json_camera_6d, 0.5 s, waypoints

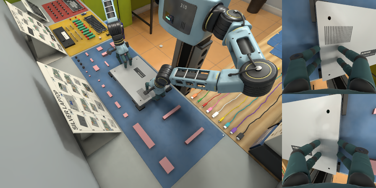R -98 -197 969, 20 72 66, -56 -47 68, 41, tips 19 -29 131, 19 29 131, -19 29 131, -19 -29 131. L 68 -11 844, -16 32 93, -57 -80 17, 42, tips 19 29 131, 19 -29 131, -19 -29 131, -19 30 131. Base. Camera 750, -2 -55 -84
{"right": {"position": [-0.098, -0.197, 0.969], "rotation": [-0.802, 0.509, -0.311, -0.562, -0.471, 0.680], "gripper": 0.041, "thumb": [0.019, -0.029, 0.131], "index": [0.019, 0.029, 0.131], "middle": [-0.019, 0.029, 0.131], "ring": [-0.019, -0.029, 0.131]}, "left": {"position": [0.068, -0.011, 0.844], "rotation": [-0.806, 0.503, -0.312, -0.569, -0.804, 0.174], "gripper": 0.042, "thumb": [0.019, 0.029, 0.131], "index": [0.019, -0.029, 0.131], "middle": [-0.019, -0.029, 0.131], "ring": [-0.019, 0.030, 0.131]}, "base": [0.000, 0.000, 0.000]}

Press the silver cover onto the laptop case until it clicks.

{"right": {"position": [-0.101, -0.199, 0.972], "rotation": [-0.801, 0.509, -0.314, -0.564, -0.466, 0.682], "gripper": 0.022, "thumb": [0.019, -0.029, 0.132], "index": [0.019, 0.017, 0.129], "middle": [-0.019, 0.016, 0.128], "ring": [-0.019, -0.029, 0.131]}, "left": {"position": [0.071, -0.007, 0.842], "rotation": [-0.798, 0.513, -0.315, -0.578, -0.799, 0.163], "gripper": 0.023, "thumb": [0.019, 0.029, 0.131], "index": [0.019, -0.017, 0.128], "middle": [-0.019, -0.017, 0.129], "ring": [-0.019, 0.030, 0.131]}, "base": [0.000, 0.000, 0.001]}
